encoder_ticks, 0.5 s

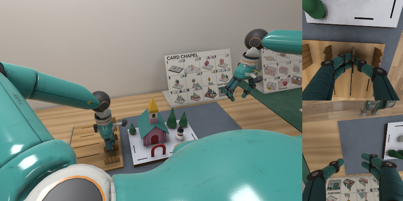R joints 92 87 -76 109 103 -87 -46, 426 -336 1022, 0 0 -100, 3 100 0, 42, tips 0 -30 145, 12 29 147, -12 29 147. L joints 111 63 -122 112 -82 51 -118, 420 226 871, 0 0 -100, -100 0 0, 0, tips 0 8 144, 12 -6 146, -12 -7 146. Torso joints 478. Base. Camera -70 156 1429, 80 -18 -58, -24 -97 -3
3100,3039,1184,3287,3218,1060,1524,42,0,-30,145,12,29,147,-12,29,147,3316,2765,664,3321,1115,2623,706,0,0,8,144,12,-6,146,-12,-7,146,478,0,0,2048

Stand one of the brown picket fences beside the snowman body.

3100,3040,1184,3286,3218,1060,1524,42,0,-30,145,12,29,147,-12,29,147,3379,2794,691,3361,1163,2682,764,0,0,-4,138,12,5,141,-12,4,141,478,0,0,2048
